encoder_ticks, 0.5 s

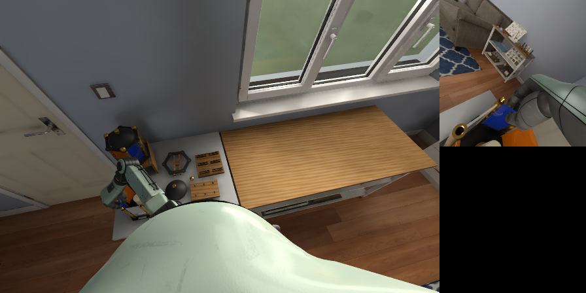R joints -34 26 57 41 -79 -87, 464 424 890, -2 6 -100, -41 91 7, 2, tips 19 45 149, 31 64 150, 8 67 150, -14 49 75. Torso joints 818. Base. Camera 101 -13 1787, 56 -10 -82, -18 -98 0
1664,2350,2700,2514,1152,1057,2,19,45,149,31,64,150,8,67,150,-14,49,75,818,0,0,2048

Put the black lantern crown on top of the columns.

1664,2349,2700,2514,1152,1057,14,19,41,149,31,73,150,8,73,150,-14,49,77,818,0,0,2048
